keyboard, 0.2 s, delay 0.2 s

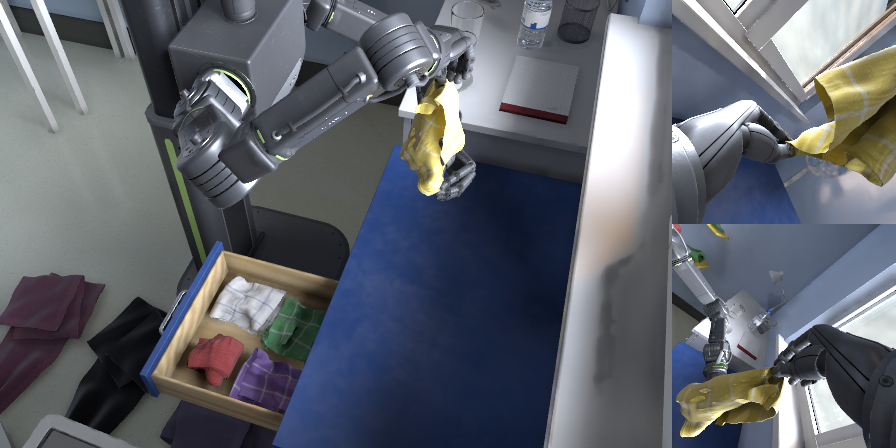R 137 602 777, 27 93 23, 45 -34 83, 0, tips 14 37 105, 18 47 106, 4 42 107, -11 38 102, -23 40 92. L 158 844 783, -55 -6 -83, -83 2 55, 0, tips 12 -33 105, 16 -43 105, 2 -38 106, -10 -38 102, -23 -40 91. Base. Camera 1217, -2 77 64, 100 3 0

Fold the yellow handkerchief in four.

R> a1 f5 s19 e5 j2 L> d6 r11 w10 i1 q1 l7
